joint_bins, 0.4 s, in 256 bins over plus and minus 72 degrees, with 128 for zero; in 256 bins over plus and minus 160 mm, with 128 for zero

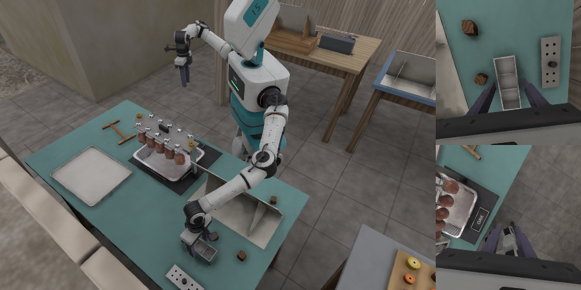R joints 120 65 -94 123 -67 102 95, 340 -270 300, 0 0 -100, -57 -82 0, 39. L joints 78 58 -93 49 -86 76 -63, 511 558 46, 0 0 -100, 81 59 0, 72. Torso joints 392. Base. Camera 582 1033 1091, -22 -68 -70, -95 32 -1

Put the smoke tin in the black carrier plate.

128 128 128 128 128 128 128 77 126 127 128 127 128 126 128 144 128 128 128 128
